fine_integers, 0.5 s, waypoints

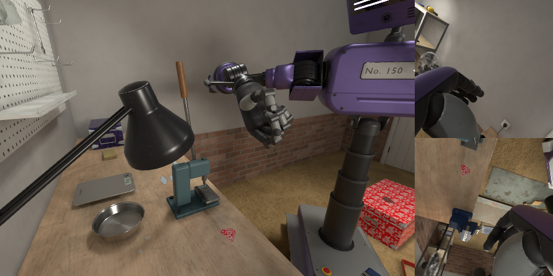R 680 -499 341, 87 48 12, -3 28 -96, 27, tips 28 45 196, 29 119 198, 11 76 130, -17 70 116, -37 68 104. L 725 3 660, 24 -90 -35, -97 -23 -8, 168, tips 26 18 216, 37 -182 218, 7 -183 219, -22 -184 213, -49 -181 180. Camera 1214 -529 459, -90 -29 -32, -30 95 -1
67993,-49939,34120,-11709,9142,-6540,2653,2848,4483,19562,2876,11918,19773,1081,7594,12968,-1715,7024,11585,-3697,6833,10450,72532,334,65961,16512,-13830,12199,16800,2626,1848,21620,3687,-18234,21832,696,-18292,21925,-2193,-18398,21274,-4912,-18074,18002

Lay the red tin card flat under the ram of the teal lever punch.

68788,-48899,28850,-17120,4988,-6808,2669,2844,4476,19564,2786,11927,19757,1077,7606,12971,-1801,7036,11556,-3645,6838,10449,72552,290,65939,16503,-13844,12189,16800,2625,1848,21620,3687,-18234,21832,696,-18292,21925,-2193,-18398,21274,-4913,-18074,18002
